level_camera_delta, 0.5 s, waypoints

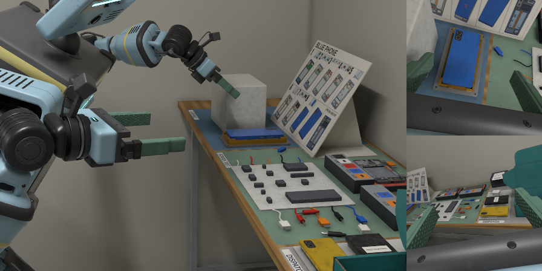R -64 288 997, 87 7 50, 49 8 -87, 110. L 83 420 1899, 73 67 13, 19 -1 -98, 110. Base. Camera 585, 0 28 96, 100 -1 0

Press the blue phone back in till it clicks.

done
